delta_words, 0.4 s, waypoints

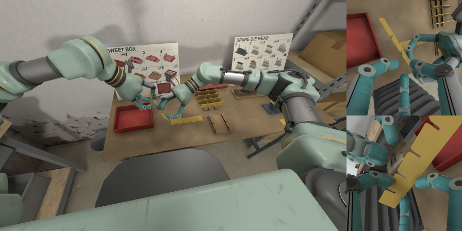R -51 395 314, -76 49 -43, 42 87 25, 40, tips 0 -30 133, 23 15 132, -23 14 132. L -97 344 331, 43 87 25, 75 -50 43, 24, tips 0 20 147, 17 -10 147, -18 -10 147. Base. Head -10 53. Camera 1397, 0 80 60, 100 0 0

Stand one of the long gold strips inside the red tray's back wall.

R right 0 close 3t500502499i500498500m500499500 L right 15 down 29 away 9 tipaway 0 close 2t500500500i499501500m501501500 B500500500
